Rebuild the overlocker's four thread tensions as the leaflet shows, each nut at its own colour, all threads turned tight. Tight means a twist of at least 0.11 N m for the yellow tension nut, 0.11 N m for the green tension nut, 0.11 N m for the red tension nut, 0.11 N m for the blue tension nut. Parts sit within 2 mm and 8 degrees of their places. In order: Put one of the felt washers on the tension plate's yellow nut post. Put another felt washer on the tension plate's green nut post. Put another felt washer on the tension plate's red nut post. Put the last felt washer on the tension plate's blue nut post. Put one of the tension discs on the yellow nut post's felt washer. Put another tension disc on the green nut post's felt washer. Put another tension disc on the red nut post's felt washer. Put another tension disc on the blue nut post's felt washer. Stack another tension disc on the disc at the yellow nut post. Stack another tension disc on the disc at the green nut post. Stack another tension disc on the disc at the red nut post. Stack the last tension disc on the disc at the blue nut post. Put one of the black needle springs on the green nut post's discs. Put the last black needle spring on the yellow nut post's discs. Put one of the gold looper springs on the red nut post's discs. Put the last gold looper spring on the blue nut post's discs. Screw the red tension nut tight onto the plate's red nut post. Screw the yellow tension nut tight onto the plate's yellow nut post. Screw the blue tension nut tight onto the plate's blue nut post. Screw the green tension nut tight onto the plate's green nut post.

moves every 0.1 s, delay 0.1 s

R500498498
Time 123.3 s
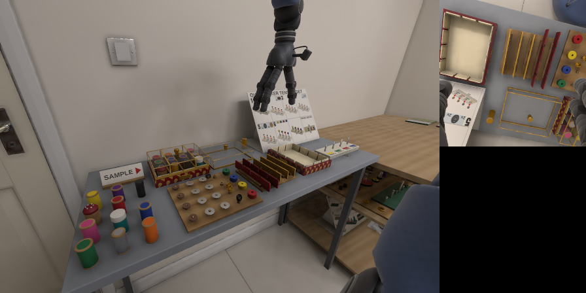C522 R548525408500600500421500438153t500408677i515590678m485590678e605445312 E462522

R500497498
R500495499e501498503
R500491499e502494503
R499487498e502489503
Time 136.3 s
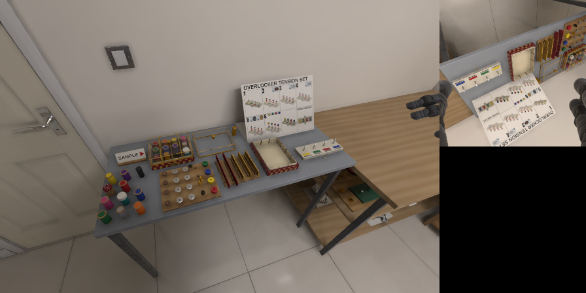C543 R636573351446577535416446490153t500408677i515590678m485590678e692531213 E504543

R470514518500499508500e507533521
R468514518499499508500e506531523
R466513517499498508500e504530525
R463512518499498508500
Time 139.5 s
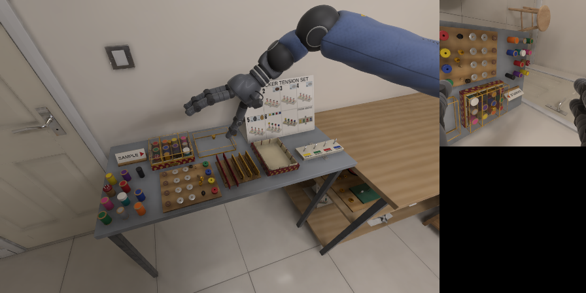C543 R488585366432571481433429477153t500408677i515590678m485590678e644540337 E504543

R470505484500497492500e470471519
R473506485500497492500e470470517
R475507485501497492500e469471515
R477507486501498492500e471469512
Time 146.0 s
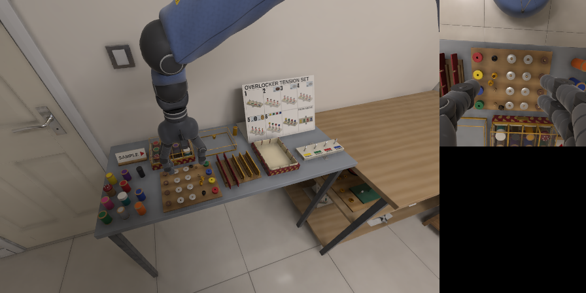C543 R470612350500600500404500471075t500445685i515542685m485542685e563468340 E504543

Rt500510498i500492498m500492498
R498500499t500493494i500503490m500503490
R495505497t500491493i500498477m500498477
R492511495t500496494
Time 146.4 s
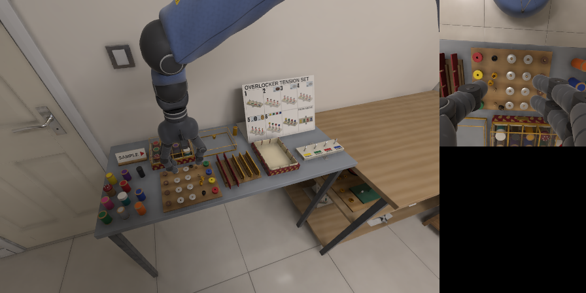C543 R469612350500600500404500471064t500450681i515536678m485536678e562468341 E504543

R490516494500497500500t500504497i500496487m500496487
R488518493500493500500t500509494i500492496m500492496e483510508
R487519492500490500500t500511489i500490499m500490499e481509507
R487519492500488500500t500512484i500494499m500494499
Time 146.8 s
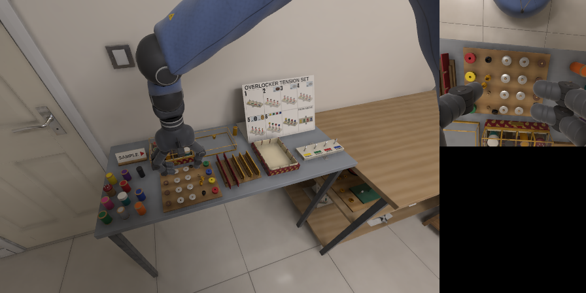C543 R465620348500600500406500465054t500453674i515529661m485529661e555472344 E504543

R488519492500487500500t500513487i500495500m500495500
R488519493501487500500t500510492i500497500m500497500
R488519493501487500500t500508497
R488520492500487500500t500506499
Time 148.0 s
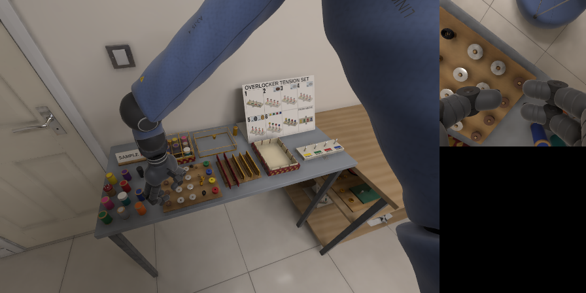C543 R452646340501600500440500420022t500476658i515521660m485521660e531486350 E504543

R494519496500489500500
R497515497500492500500e498518509
R499508499500495501500e504515508
Re504508505
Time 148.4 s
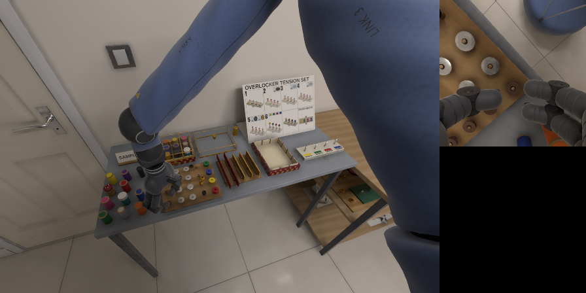C543 R450653339501600500452500412023t500476658i515522660m485522660e529492352 E504543

hold
hold
R498505499
R498511500
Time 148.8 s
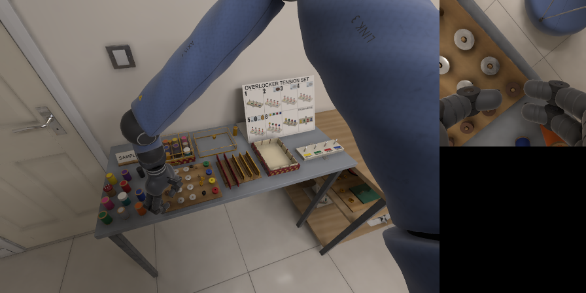C543 R450654339500600500453500412023t500476658i515522660m485522660e528493353 E504543

R498514500e498517507
R499511499e501519508
R499506498e502514506
R500501499e502507503
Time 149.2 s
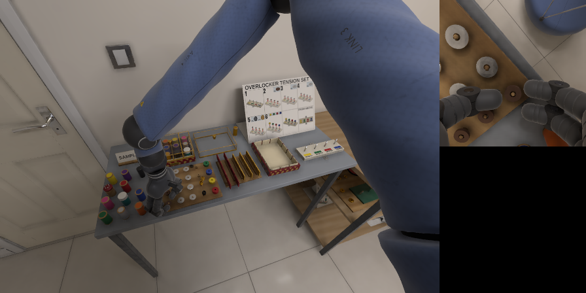C543 R450659339500600499453500412023t500476658i515522660m485522660e528499355 E504543

hold
hold
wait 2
R500500500
hold
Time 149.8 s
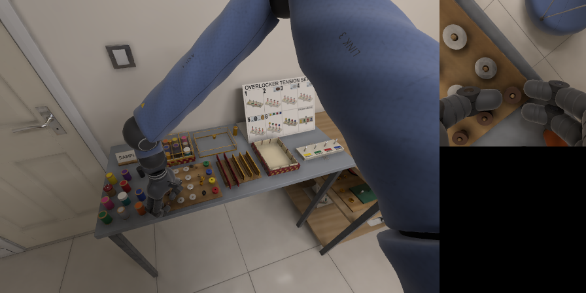C543 R450659339500600500453500412023t500476658i515522660m485522660e528499356 E504543

hold
R500499499
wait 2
Rt500505500i500495500m500495500
hold
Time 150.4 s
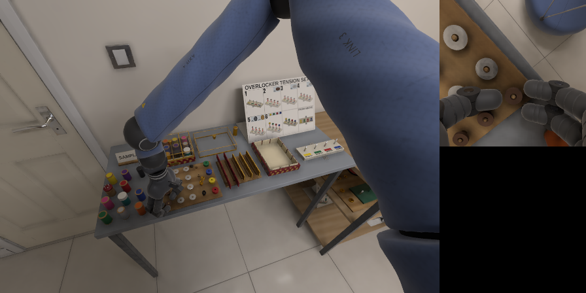C543 R450659339500600500453500412022t500477658i515521660m485521660e529499356 E504543

hold
Rt500503500i500495500m500495500
Rt500503500i500495500m500495500
Rt500503500
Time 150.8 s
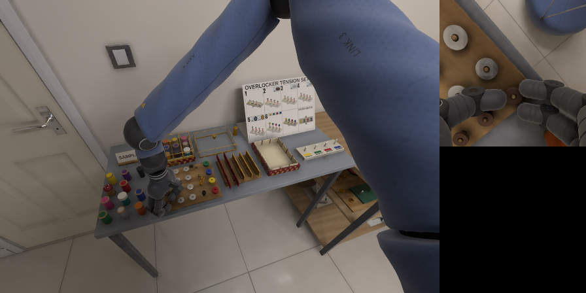C543 R450659339500600500453500412010t500482658i515515660m485515660e529499356 E504543

Rt500504500i500495500m500495500
Rt500499500i500495500m500495500
Ri500495500m500494500
Ri500494499m500494499
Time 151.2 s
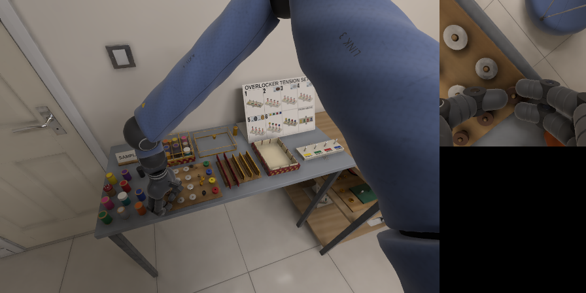C543 R450659339500600500453500412008t500481660i515511661m485512661e529499356 E504543

Rt500504499i500499499m500499499
Rt500506498i500498498m500498498
R500496500t500506497
R500489500
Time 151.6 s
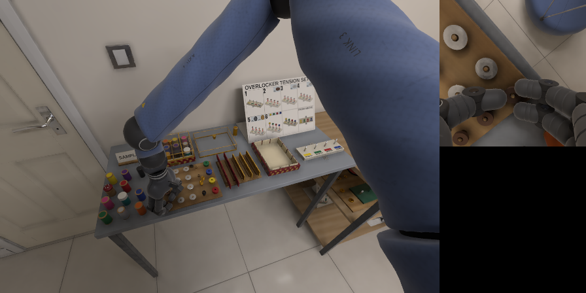C543 R450659339500600500453500412008t500482660i515512661m485512661e529499356 E504543

R504479501
R511470504
R523470509e529475493
R537479516
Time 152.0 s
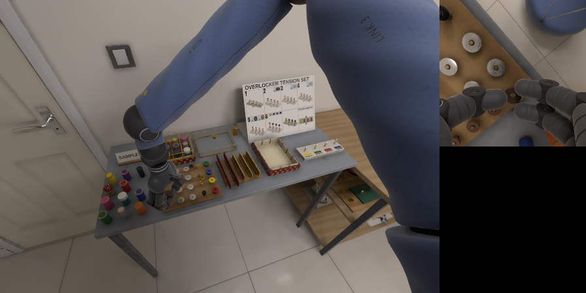C543 R455649341500600500453500412008t500482659i515512661m485513661e537491353 E504543

R547489521
R550495523e548494500
R552498523e546494498
R550499523e546496497
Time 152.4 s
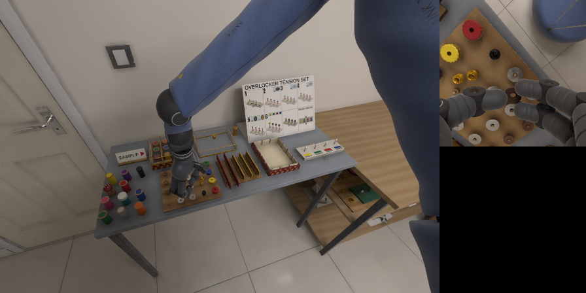C543 R475646351499600500453499412008t500482659i515512661m485513661e557487352 E504543

R550499522501500499500e546498496
R551500522e545499495
R551499523e545500494
R551499523e544499492
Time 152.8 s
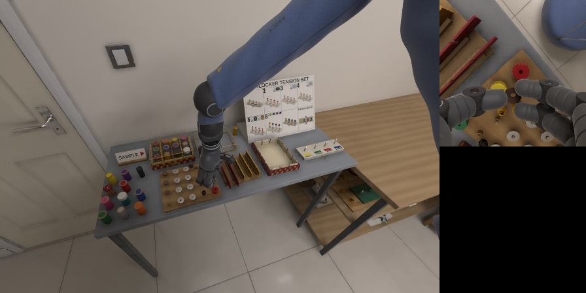C543 R497646360500600500453500412008t500482659i515512661m485513661e576485350 E504543

R550499523e542499490
R550499522e540499489
R550499523e549510491
R550498523e563528493
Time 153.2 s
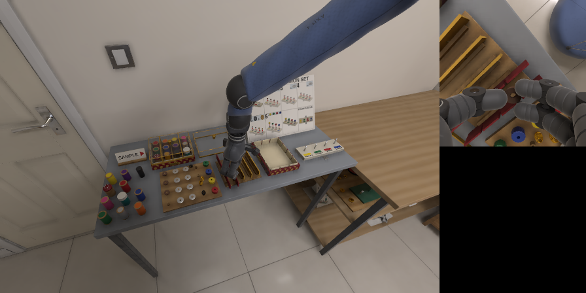C543 R518646370500600500453500412008t500482659i515512661m485513661e595486346 E504543

R551499522e571542493
R552499523e570548490
R551499522e558539487
R550499522e549532484
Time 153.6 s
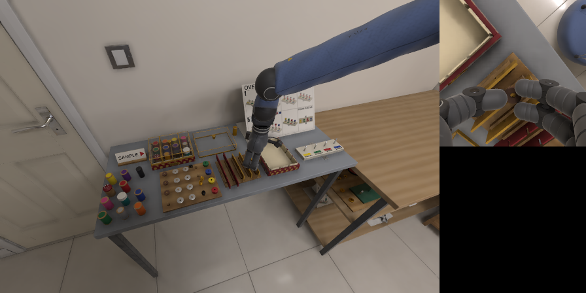C543 R539646380499600499453499412008t500482659i515512661m485513661e623503341 E504543

R549498523e543526483
R550499523
R550499523
R550499522e530519483
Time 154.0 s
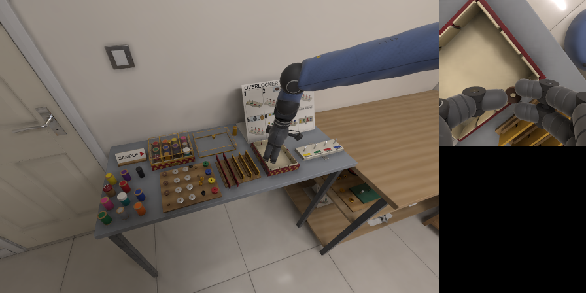C543 R561646390499600499453499412008t500482659i515512661m485513661e639510333 E504543

R551499522e529521483
R552499522e524515484
R550498523e516505487
R549497523501501499500e513503489
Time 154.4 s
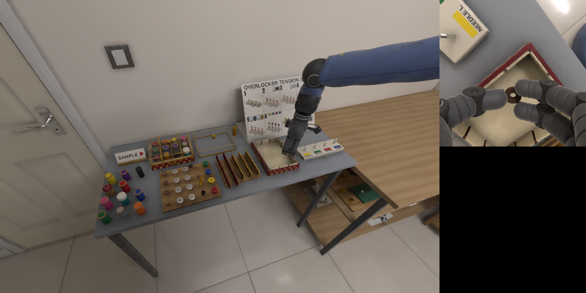C543 R582646400499600499453499412008t500482659i515512661m485513661e649515326 E504543

R547498521e514511490
R543499519e516520491
R535501515
R524502510
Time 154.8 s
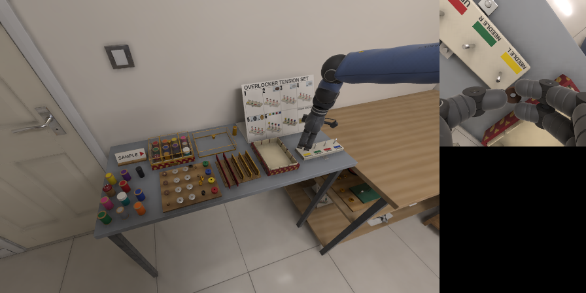C543 R600647408499600499453499412008t500482659i515512661m485513661e655520322 E504543

R512501505
hold
R499498500
hold
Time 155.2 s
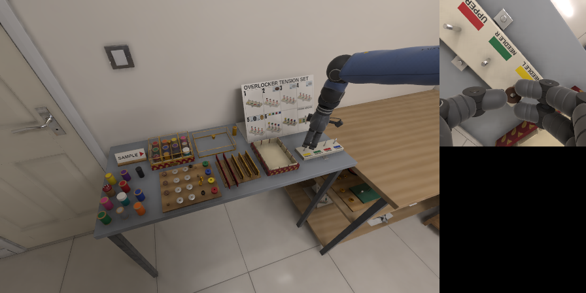C543 R604647410500600500453500412008t500482659i515512661m485513661e655521322 E504543

hold
R499498499
hold
R498497498
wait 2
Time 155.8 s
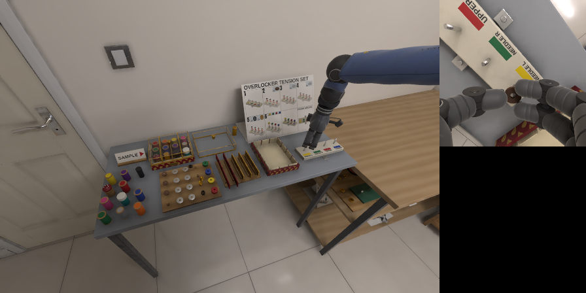C543 R604647409500600500453500412008t500482659i515512661m485513661e655521322 E504543

hold
R498499500
R496500500
R494502500
R494502499
R496503499
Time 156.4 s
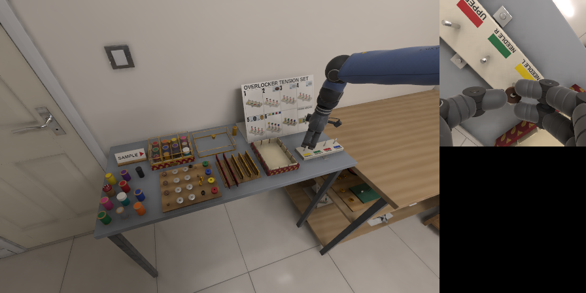C543 R602648410500600500453500412008t500482659i515512661m485513661e654521323 E504543

R498503499
R499504499
R499505499
R499505499
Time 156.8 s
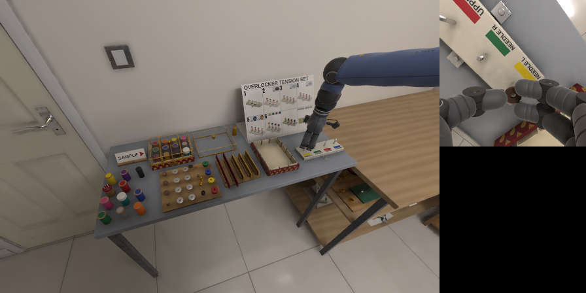C543 R602650410500600500453500412008t500482659i515512661m485513661e654523324 E504543

R499504499
R499504499
R499504499
R499504499
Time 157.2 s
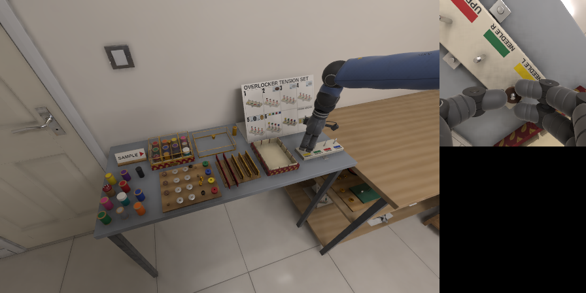C543 R602653410500600500453500412008t500482659i515512660m485512661e654524324 E504543

R499504499t500504498
R499504499i500498499m500497498
R499504500
R499504499
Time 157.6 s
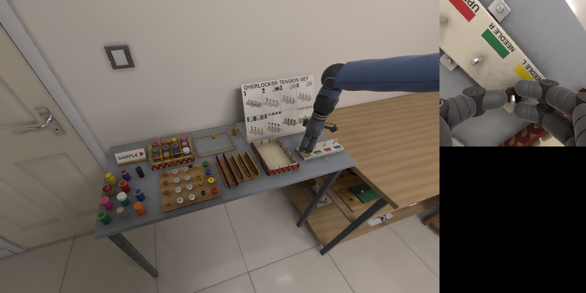C543 R602655410500600500453500412008t500482660i515512660m485512661e654525325 E504543

R499505499
R499505499
R499504499
R499502499
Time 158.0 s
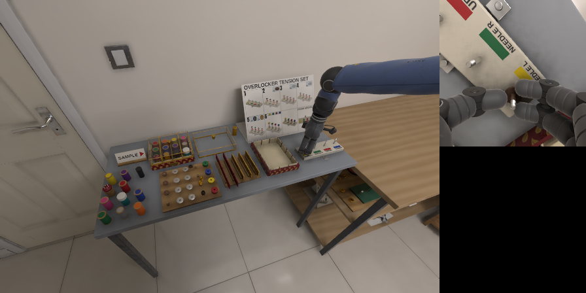C543 R602658410500600500453500412008t500482660i515512660m485513661e654527325 E504543

hold
hold
hold
Rt500503498i500499499m500498498
Rt500500499i500503500m500503499
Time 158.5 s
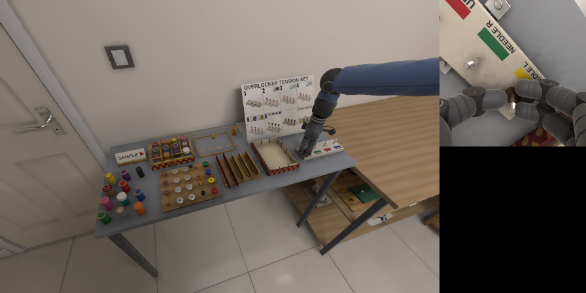C543 R602658410500600500453500412008t500482659i515512660m485513661e654527325 E504543

Rt500496499i500508499m500508499
Rt500494500i500510500m500509500
Rt500495500m500507500
hold
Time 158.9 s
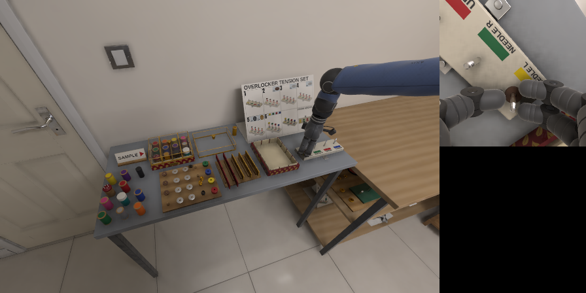C543 R602658410500600500453500412020t500478659i515519660m485520660e654527325 E504543

hold
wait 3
R499494499
R499487499
R496477498e499490498
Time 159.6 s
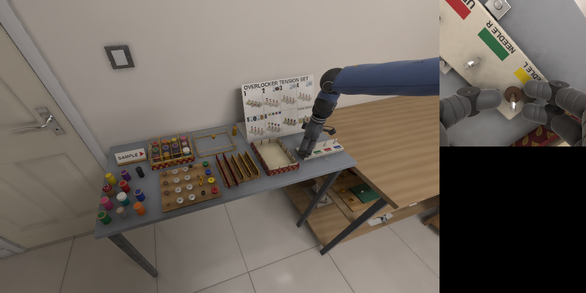C543 R602657410500600500453500412024t500476659i515522660m485522660e654526324 E504543

R491469496e497484498
R478471492
R461482486
R449493481
